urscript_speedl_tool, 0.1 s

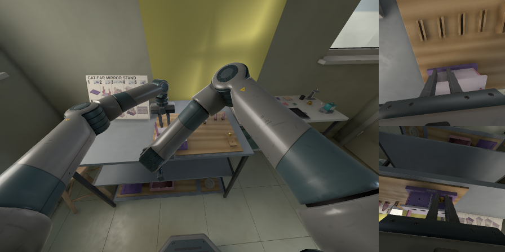R -134 543 417, -6 71 70, -100 0 -8, 17. L -144 538 558, 2 98 -21, 100 0 8, 30. Base. Head -3 42. Camera 589, 0 67 74, 100 0 0

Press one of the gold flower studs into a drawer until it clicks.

speedl(in_tool([-0.004, 0.001, 0.004, 0.00, 0.00, 0.00]), a=5) # right
rq_move(255) # right
speedl(in_tool([0.000, 0.000, 0.000, 0.00, 0.00, 0.00]), a=5) # left
rq_move(196) # left
set_base([0.000, 0.000, 0.00])
set_head([0.00, 0.00])
